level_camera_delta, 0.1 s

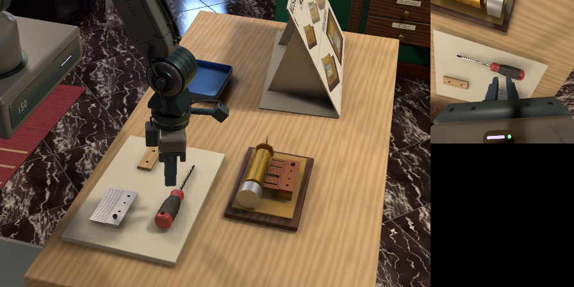R -53 804 1016, -1 100 1, 10 1 -99, 16. Base. Camera 898, 2 58 81, 100 -4 0

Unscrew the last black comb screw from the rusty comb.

R532500514499555499500 B500500500
